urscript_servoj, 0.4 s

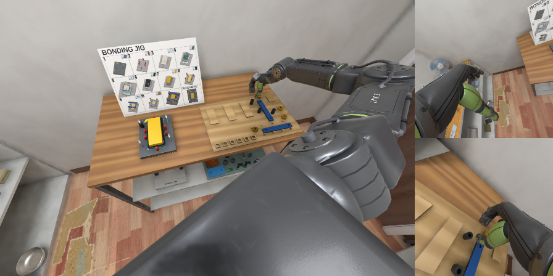R joints 33 86 -55 78 80 -33 18, 441 -619 54, 0 0 -100, 94 -33 0, 28, tips 15 25 124, 23 68 125, 6 68 125, -10 40 66, -22 39 59. L joints 126 70 -74 100 92 -105 31, 402 368 478, 0 0 -100, -100 0 0, 96, tips 15 12 123, 21 -106 124, 4 -106 125, -13 -107 122, -28 -104 102. Torso joints 424. Base. Head -37 56. Camera 78 -43 581, 45 -33 -83, -60 -80 0
servoj([0.5827, 1.5021, -0.9534, 1.3652, 1.3918, -0.5685, 0.3130]) # right
rq_move(181) # right
set_thumb([0.015, 0.025, 0.124]) # right
set_index([0.023, 0.068, 0.125]) # right
set_middle([0.006, 0.068, 0.125]) # right
set_ring([-0.010, 0.040, 0.066]) # right
set_little([-0.022, 0.039, 0.059]) # right
servoj([2.1905, 1.2222, -1.2838, 1.7512, 1.6106, -1.8324, 0.5333]) # left
rq_move(0) # left
set_thumb([0.015, 0.012, 0.123]) # left
set_index([0.021, -0.106, 0.124]) # left
set_middle([0.004, -0.106, 0.125]) # left
set_ring([-0.013, -0.107, 0.122]) # left
set_little([-0.028, -0.104, 0.102]) # left
set_torso([0.424])
set_base([0.000, 0.000, 0.0000])
set_head([-0.6376, 0.9814])

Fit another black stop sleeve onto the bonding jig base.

servoj([0.5850, 1.5003, -0.9518, 1.3687, 1.3836, -0.5726, 0.3208]) # right
set_index([0.024, 0.068, 0.125]) # right
set_middle([0.006, 0.069, 0.125]) # right
set_little([-0.021, 0.039, 0.059]) # right
set_base([0.000, 0.000, 0.0002])
